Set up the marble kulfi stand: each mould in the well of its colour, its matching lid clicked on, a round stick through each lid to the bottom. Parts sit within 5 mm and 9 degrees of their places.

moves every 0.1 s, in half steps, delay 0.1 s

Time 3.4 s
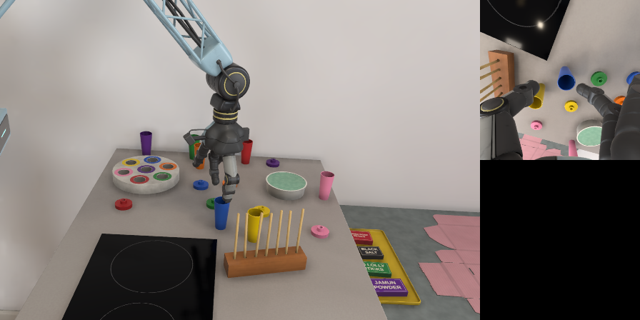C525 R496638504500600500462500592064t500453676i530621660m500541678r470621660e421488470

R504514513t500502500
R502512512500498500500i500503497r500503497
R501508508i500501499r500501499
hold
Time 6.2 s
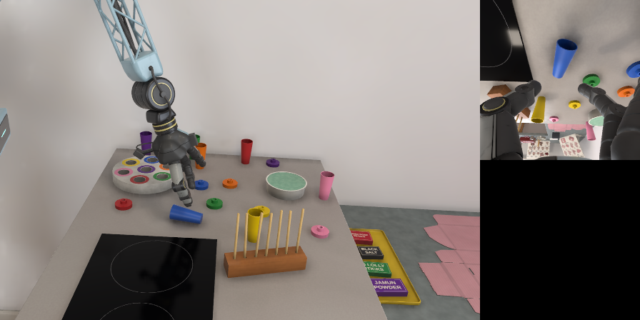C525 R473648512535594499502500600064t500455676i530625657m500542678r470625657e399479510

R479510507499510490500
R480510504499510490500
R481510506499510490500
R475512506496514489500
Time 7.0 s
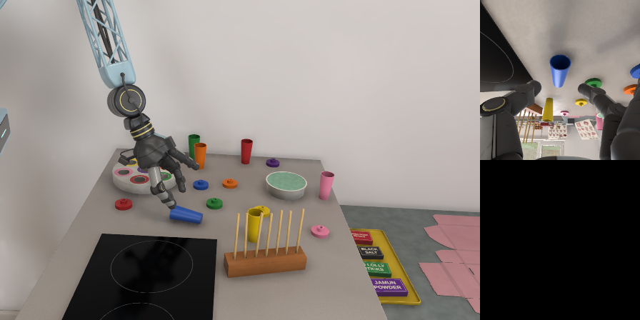C525 R464653514548587490520500598064t500455676i530625657m500542678r470625657e386488540

hold
hold
R498524501t500503500m500497500
R498548501502500499500t500505500m500495500
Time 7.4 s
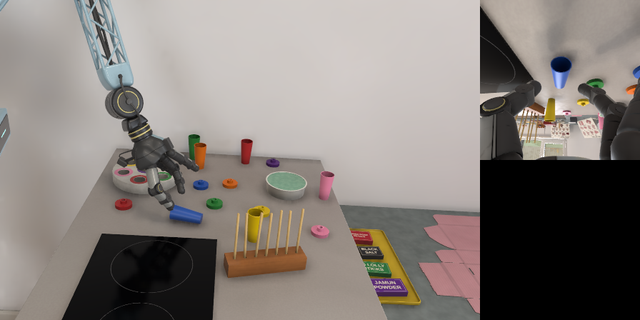C525 R463655514548587490520500598064t500455676i530625657m500542678r470625657e386490542

R500550500
R498540501t500505500m500495500
R497528499t500505500m500495500
R499522498t500505500m500495500
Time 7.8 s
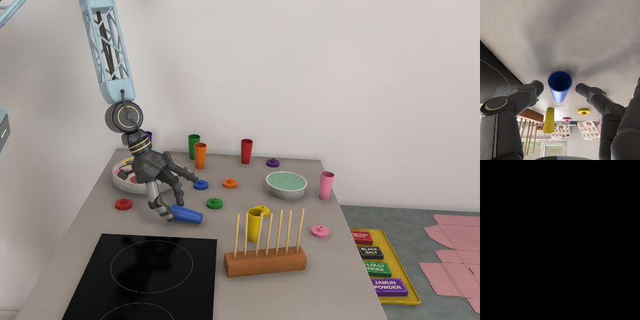C525 R463664514548587490521500598053t500460676i530625657m500536678r470625657e392498547

R500512500t500505500m500495500
Rt500505500m500495500
Rt500505500m500495500
Rt500505500m500495500
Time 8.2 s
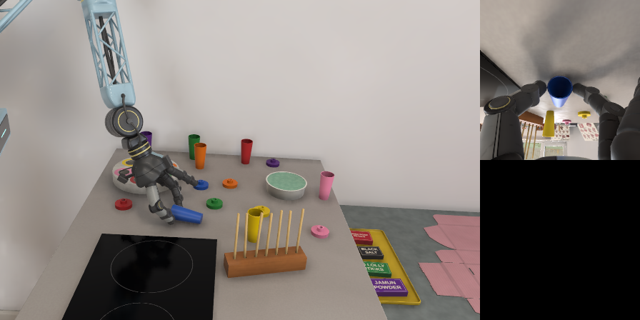C525 R463666514548587490521499598041t500466676i530625657m500531678r470625657e393499547

Rt500505500m500496500
Rt500501500m500499500
R500494500t500502499i500497502m500495498r500497502
R500486500t500505498i500493506m500490497r500493506
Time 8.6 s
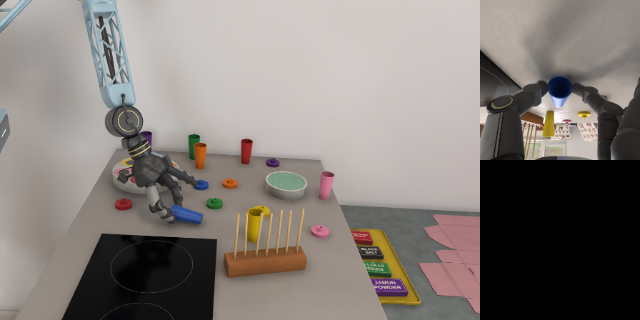C525 R463666514548587490520500598038t500468676i530624657m500529678r470624657e393499547

R498474507501500508500t500507498i500493506m500488497r500493506
R495466516503500516500i500492506r500492506
R491462530506500525500t500507498i500492506r500492506
R487460544506500532500i500492506r500492506
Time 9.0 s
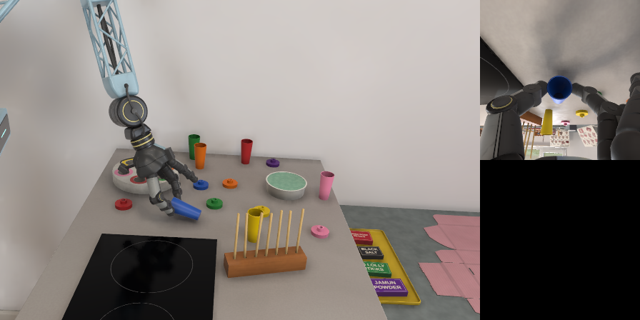C525 R462659518539592492520500598036t500468675i530615665m500528678r470615665e393489535

R484460556507500534500i500492505r500492505e517448398
R481462563508500537500i500492505m500489497r500492505e524464410
R480466569509500539500i500492505r500492505e530480423
R480470569509500539500i500492505r500492505e537492440
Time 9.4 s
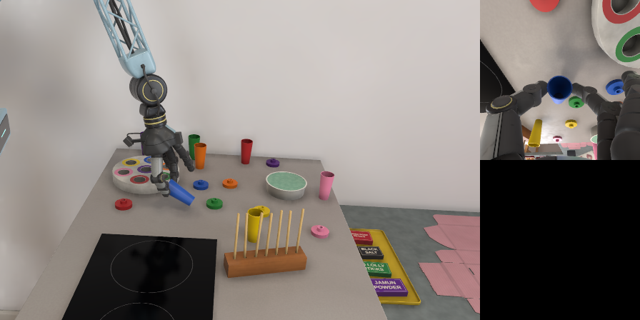C525 R457651531514599496520501598036t500468675i530606671m500528678r470606671e396481518

R480472569509500539500i500492505r500492505e540502454
R479472572510500539500e540512468
R479472570510502539500
R479472570509502539500
